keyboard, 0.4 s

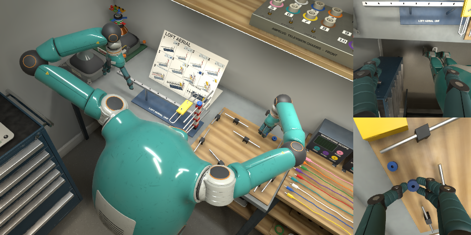R 523 1117 804, 0 100 0, -82 0 -57, 16, tips 0 -17 145, 12 16 146, -12 16 146. L -205 853 877, 0 100 0, 80 0 -60, 126, tips 0 75 145, 12 -74 147, -12 -74 147. Base. Camera 1186, 5 78 62, 100 -6 0

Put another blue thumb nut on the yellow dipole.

R> a48 r27 w15 q6 x15 thumb 0 1 -1 index 0 0 -1 middle 0 -1 -1
